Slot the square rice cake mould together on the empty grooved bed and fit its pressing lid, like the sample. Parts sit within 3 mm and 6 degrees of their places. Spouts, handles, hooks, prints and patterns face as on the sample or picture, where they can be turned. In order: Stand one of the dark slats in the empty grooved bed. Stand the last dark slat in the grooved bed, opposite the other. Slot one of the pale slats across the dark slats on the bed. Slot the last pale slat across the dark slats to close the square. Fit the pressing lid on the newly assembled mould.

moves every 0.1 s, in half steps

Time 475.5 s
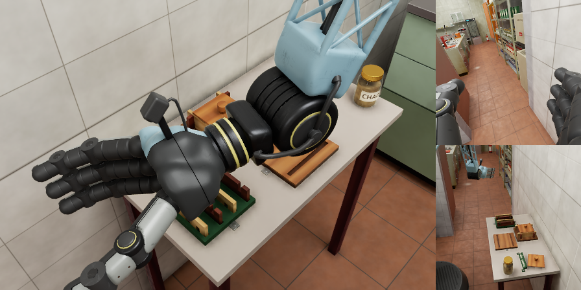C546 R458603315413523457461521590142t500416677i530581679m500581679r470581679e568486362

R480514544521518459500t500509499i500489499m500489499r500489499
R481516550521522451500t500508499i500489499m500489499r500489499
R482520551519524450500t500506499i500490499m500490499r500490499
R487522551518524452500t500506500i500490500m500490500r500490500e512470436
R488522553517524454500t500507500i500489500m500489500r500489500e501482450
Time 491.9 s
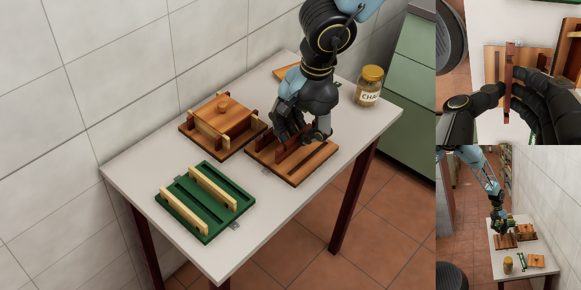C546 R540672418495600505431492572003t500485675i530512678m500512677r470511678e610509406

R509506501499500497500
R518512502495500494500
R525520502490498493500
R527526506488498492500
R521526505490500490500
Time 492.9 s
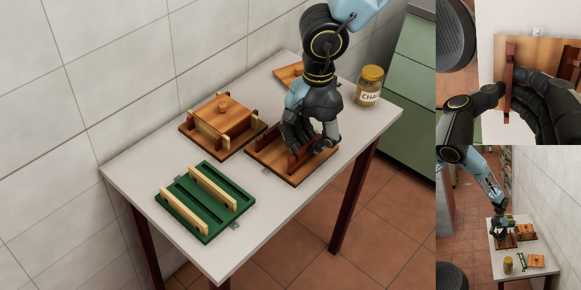C546 R547681419503600496430506571003t500485675i530512678m500512677r470511678e614520414

R498502503
R498500503502500501500
R499500502507500505500
R501500498510500510500
R505502496514500512500e475464473
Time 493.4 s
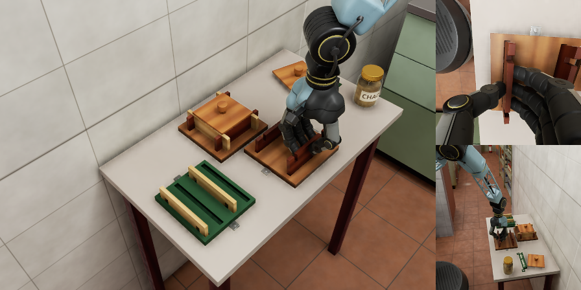C546 R547682419499600501430498571003t500485675i530512678m500512678r470511678e613518413

R507502493513500513500
R506502492510500510500
R505502493505500506500
hold
hold
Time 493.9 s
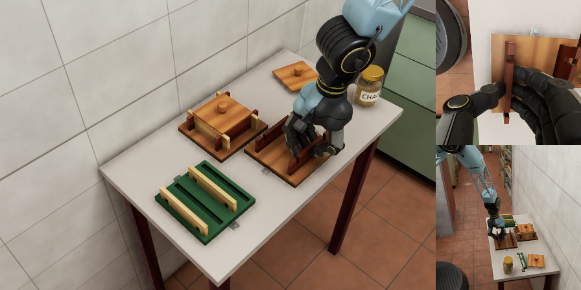C546 R548682418492599507430489571003t500486675i530512678m500512677r470511678e607512408

hold
hold
Rt500511496i500494498m500494498r500494498
R500498500t500501500i500499500m500499500r500499500
Rt500499500i500501500m500501500r500501500
hold
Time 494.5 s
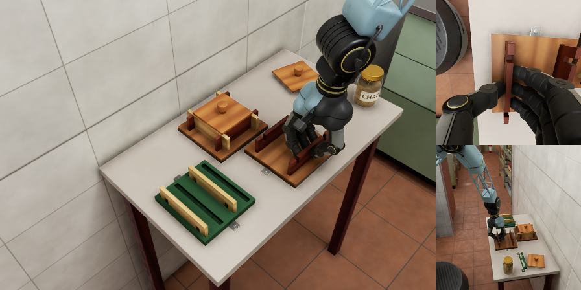C546 R548682418492599507430490571006t500483675i530513678m500513678r470513678e608512408

Rt500500499i500501499m500501499r500501499
Rt500499499m500501499
Rt500497500i500504500m500504500r500504500
R501488498t500496499
R500472500t500497500
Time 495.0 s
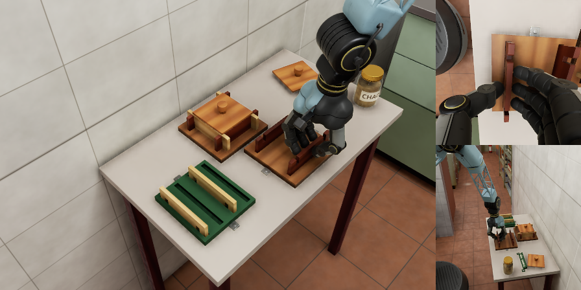C546 R548680418492599507430490571013t500481675i530517678m500517678r470516678e608511407

R492460497500506500500i500503500m500503500r500503500
R481458492500516500500t500499501
R460466485499532497500r500502500
R438476477499546497500
R424488473498554499500e422492476
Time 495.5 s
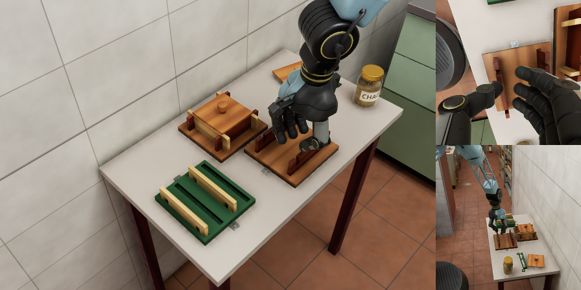C546 R538672414495600508453490588017t500479675i530519678m500519678r470519678e603505402

R421494470498560499500
R419500469498562499500
R419504469498562499500
R419506469498562499500
R418506468498560499500
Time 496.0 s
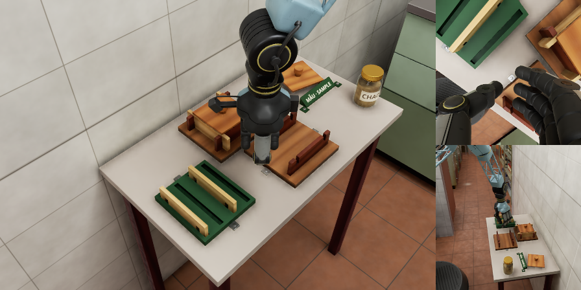C546 R516672405501600507510493599017t500479676i530519678m500519678r470519678e581507396

R418508471500560500500e423516471
R420508472500562500500e425516468
R421508470499560502500e432520473
R427510472499556502500
R440510478499546502500
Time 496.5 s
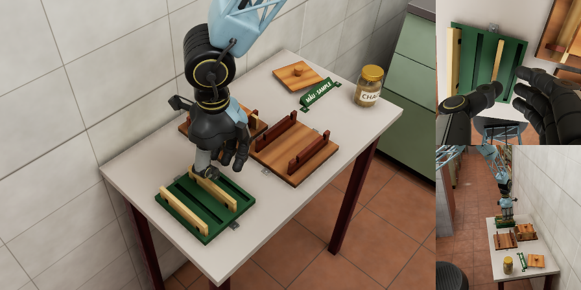C546 R494675397504600504561494579017t500479676i530519678m500519678r470519678e562513389

R455508484500534500500
R473508489500520500500
R485508494501510503500
R492504497501504503500
R500500500500502500500
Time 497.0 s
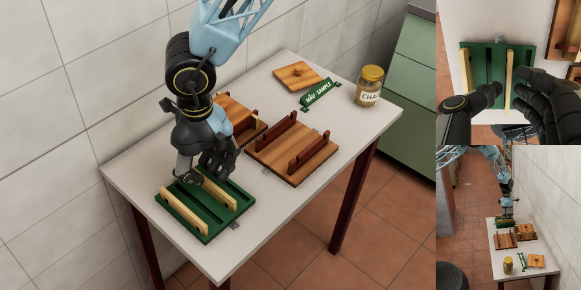C546 R489676395504600504572495570017t500479676i530519678m500519678r470519678e556516387

R502500501
hold
hold
R505506496
R513516492501500503500
R517524490
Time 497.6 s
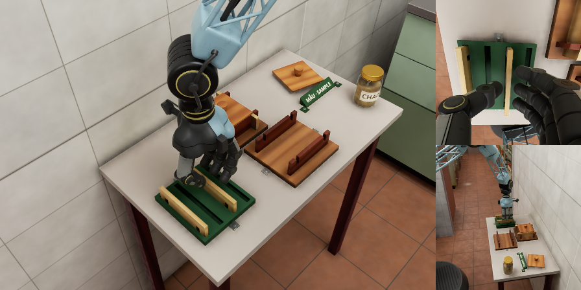C546 R490678395503600504572495569017t500479676i530519678m500519678r470519678e556516387

R513526492i500499500r500499500
R507526493t500504500i500496500m500496500r500496500
R503522495i500495500r500495500
R501514498t500504500r500495500
R500508500t500504500i500495500m500496500r500495500
